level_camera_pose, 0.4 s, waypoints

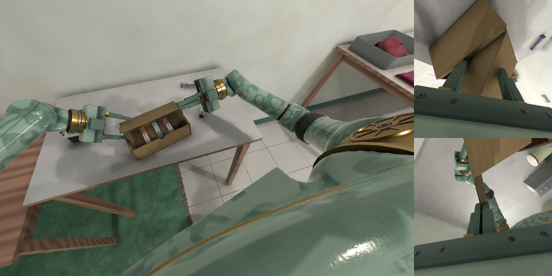R -81 343 346, -85 1 -52, 30 82 -48, 2. L -291 425 319, 60 71 37, 12 -54 83, 57. Base. Camera 537, 0 84 54, 100 0 0
R480586337415501448530582452002 L427606330560571537512446583057 B500500500

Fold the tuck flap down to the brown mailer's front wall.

R481592335415501448504600494000 L427608330559572537513446583058
